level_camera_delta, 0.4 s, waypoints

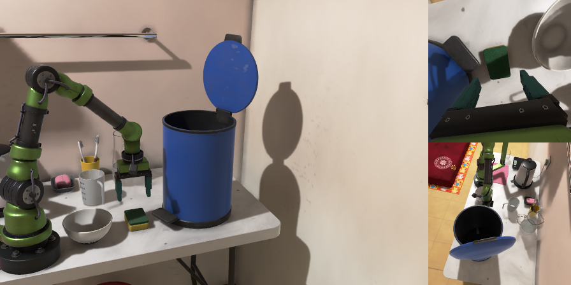R -242 641 1235, 0 100 2, -92 1 -38, 86. Camera 747, 1 34 94, 100 -4 0

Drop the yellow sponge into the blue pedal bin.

R501528505498498501500
